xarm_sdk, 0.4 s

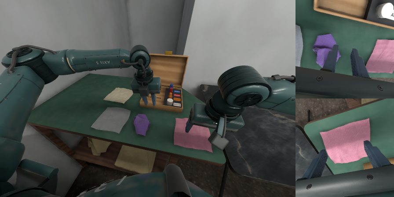R 343 -120 101, 17 -1 -98, 4 100 0, 79. L 451 83 105, 11 -15 -98, -2 -99 15, 28. Base. Head 13 39. Camera 113 18 406, 76 17 -63, 22 -98 0
right.set_servo_cartesian([343.4, -120.4, 100.7, -179.8, 10.1, 177.5])
right.set_gripper_position(607)
left.set_servo_cartesian([450.9, 83.0, 105.5, 171.3, -6.2, -0.4])
left.set_gripper_position(213)
base.move(0.0, 0.0, 0.0)
head.move(12.6, 39.0)

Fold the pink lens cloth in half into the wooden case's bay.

right.set_servo_cartesian([343.5, -120.2, 87.6, -180.0, 10.0, 177.5])
right.set_gripper_position(456)
left.set_servo_cartesian([469.2, -1.5, 98.8, 175.8, -7.9, -1.5])
base.move(-0.1, 0.0, 0.0)
head.move(12.7, 39.0)
